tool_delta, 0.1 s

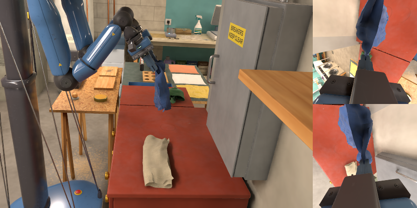R 10 330 1132, 59 81 3, 81 -59 4, 3. L 1 331 1315, 58 81 3, -81 58 -3, 2. Base. Camera 1530, 2 40 92, 100 -6 0

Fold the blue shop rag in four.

R500501500500500500498 L500499499500500500498 B500500500
